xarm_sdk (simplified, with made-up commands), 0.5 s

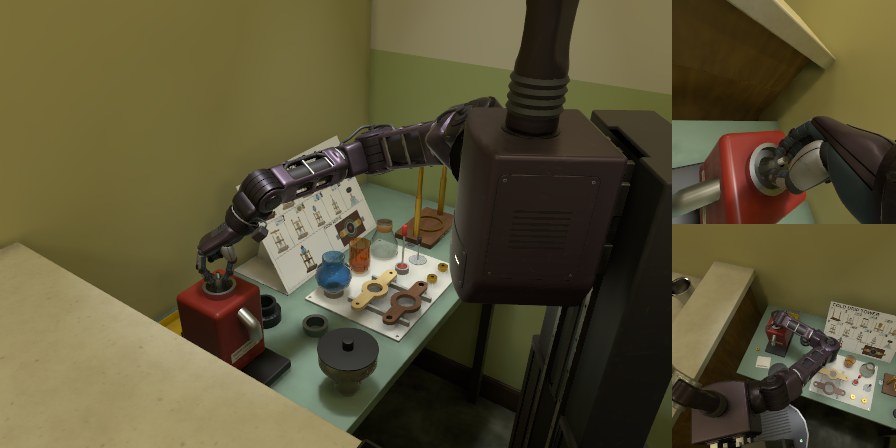R 529 -214 231, 0 0 -100, 99 16 0, 14, tips 13 26 104, 20 53 105, 5 51 105, -9 35 47, -18 35 43. Base. Camera 245 653 860, 6 -86 -50, -100 -6 0
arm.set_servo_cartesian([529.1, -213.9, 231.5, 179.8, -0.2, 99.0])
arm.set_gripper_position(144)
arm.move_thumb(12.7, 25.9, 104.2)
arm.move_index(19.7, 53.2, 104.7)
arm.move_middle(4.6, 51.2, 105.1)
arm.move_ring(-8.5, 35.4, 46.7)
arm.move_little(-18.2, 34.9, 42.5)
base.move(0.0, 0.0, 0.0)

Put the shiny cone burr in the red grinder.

arm.set_servo_cartesian([528.7, -213.9, 228.5, 179.8, -0.2, 99.0])
arm.set_gripper_position(199)
arm.move_thumb(12.7, 22.4, 104.2)
arm.move_index(20.0, 56.5, 104.8)
arm.move_middle(4.6, 54.5, 105.2)
arm.move_ring(-8.7, 35.6, 46.4)
arm.move_little(-17.8, 34.5, 42.8)
base.move(0.1, -0.1, 0.0)
